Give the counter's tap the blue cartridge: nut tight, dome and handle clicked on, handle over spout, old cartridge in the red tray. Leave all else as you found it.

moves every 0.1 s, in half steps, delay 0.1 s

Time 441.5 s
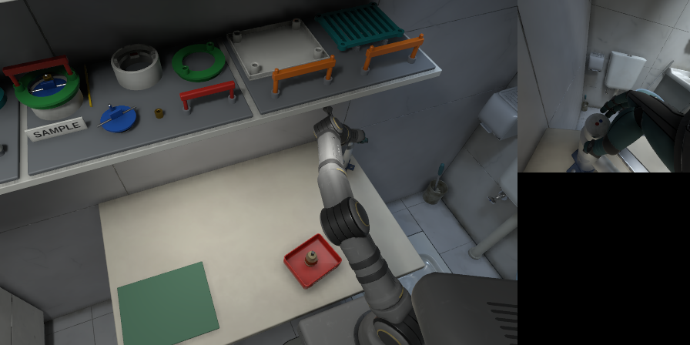C554 R574726442500586552600502496053t512506604i518572605m504572605e546676338

R503472501496502500500t500509500i500491500m500492500
R501476502494502501500t500512500i500487500m500488500
R501482502491502500500t500512500i500488500m500488500
R501488502491502500500t500511500i500489500m500488500
R499490503491502500500t500510500i500489500m500487500
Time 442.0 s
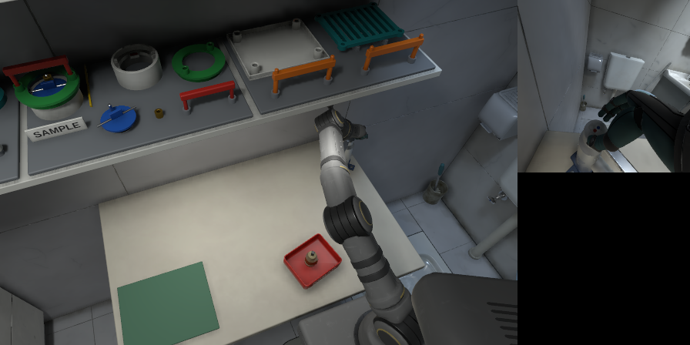C554 R574722442500587549600502495031t512517605i518560605m504561605e547675339

R500492504491502500500t500510500i500496500m500494500
R500492504488504499500t500504500i500495500m500495500
R502494504488504499500t500504500
R500496504489504501500t501507497i499494498m500496498
R500500504491502500500t500502500i500499500m500499500
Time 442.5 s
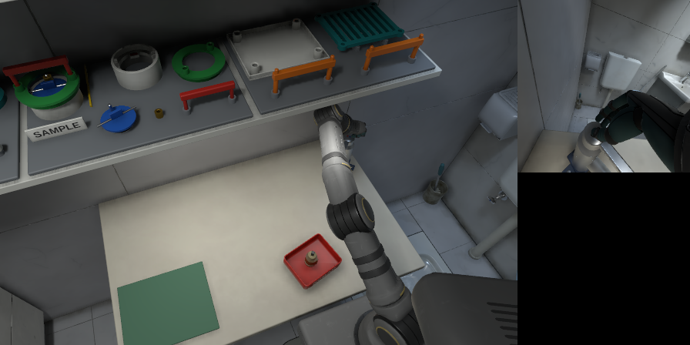C554 R574720442502590543600501493009t512528605i518550605m504550606e550678343

R500500504491502500500
R500502504490502498500
R502502504489502501500
R502504504489502501500
hold
